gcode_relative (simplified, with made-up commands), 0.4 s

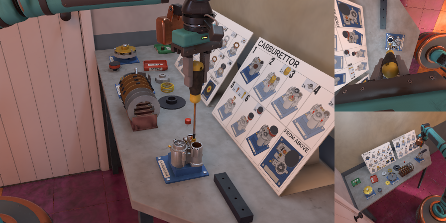R 742 -156 263, 0 0 -100, -93 -37 0, 33. Camera 527 -830 581, 18 85 -50, 98 -21 0

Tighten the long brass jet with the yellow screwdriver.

G91 G1 X0.1 Y0.7 Z0.3 A0.0 B0.0 C0.0 S23.5
